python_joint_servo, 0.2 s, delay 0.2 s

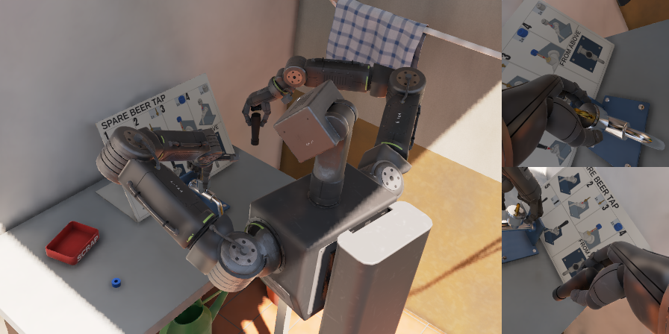R joints -49 121 55 104 108 -49 1, 534 -235 220, 0 0 -100, 79 61 0, 21, tips 14 22 104, 20 56 106, 5 55 106, -9 35 48, -18 35 44. L joints 116 18 -120 109 69 -47 75, 502 -27 124, -1 1 -100, -89 47 2, 41, tips 12 -12 105, 20 -65 106, 5 -66 105, -8 -34 53, -18 -33 48. Torso joints 695. Base. Camera -521 727 1130, 59 -54 -60, -63 -77 6
right.servo_j([-0.862, 2.105, 0.954, 1.823, 1.890, -0.857, 0.019])
right.gripper.move(0.021)
right.move_thumb(0.014, 0.022, 0.104)
right.move_index(0.020, 0.056, 0.106)
right.move_middle(0.005, 0.055, 0.106)
right.move_ring(-0.009, 0.035, 0.048)
right.move_little(-0.018, 0.035, 0.044)
left.servo_j([2.027, 0.319, -2.091, 1.898, 1.206, -0.822, 1.309])
left.gripper.move(0.041)
left.move_thumb(0.012, -0.012, 0.105)
left.move_index(0.020, -0.065, 0.106)
left.move_middle(0.005, -0.066, 0.105)
left.move_ring(-0.008, -0.034, 0.053)
left.move_little(-0.018, -0.033, 0.048)
torso.move(0.695)
base.move(0.000, 0.000, 0.000)

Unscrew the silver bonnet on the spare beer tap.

right.servo_j([-0.863, 2.106, 0.954, 1.822, 1.890, -0.856, 0.019])
right.gripper.move(0.006)
right.move_thumb(0.014, 0.030, 0.102)
right.move_index(0.020, 0.052, 0.105)
right.move_middle(0.005, 0.051, 0.104)
left.servo_j([1.748, 0.464, -1.812, 1.667, 1.877, -0.770, -0.279])
left.gripper.move(0.040)
left.move_thumb(0.013, -0.013, 0.105)
left.move_ring(-0.008, -0.034, 0.055)
left.move_little(-0.018, -0.033, 0.050)
